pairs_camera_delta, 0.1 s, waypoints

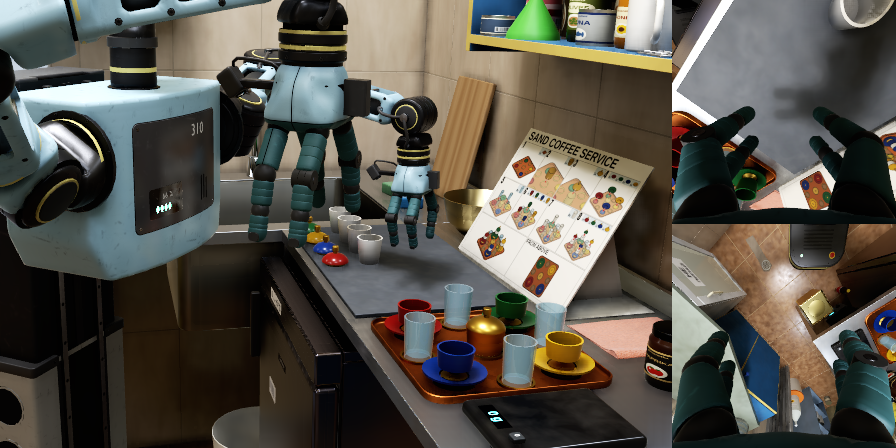R -25 -11 756, -3 96 27, 37 -24 90, 112, tips 19 -66 131, 19 66 131, -19 66 131, -19 -66 131. L 141 20 1527, 1 97 24, 48 -22 85, 59, tips 19 38 131, 19 -38 131, -19 -37 131, -19 38 131. Base. Camera 526, 3 -96 -27

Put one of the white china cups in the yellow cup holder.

R: position x=+0 y=+1 z=-1 rotation rx=+0.0 ry=+0.0 rz=-0.1 thumb thumb_x=+0 thumb_y=+0 thumb_z=+0 index index_x=+0 index_y=+0 index_z=+0 middle middle_x=+0 middle_y=+0 middle_z=+0 ring ring_x=+0 ring_y=+0 ring_z=+0 | L: position x=-34 y=-16 z=+60 rotation rx=+0.1 ry=-0.5 rz=-0.2 grip=+1 index index_x=+0 index_y=-1 index_z=+0 middle middle_x=+0 middle_y=+0 middle_z=+0 ring ring_x=+0 ring_y=+1 ring_z=+0 | base forward=+0 left=+0 turn_left=+0.0
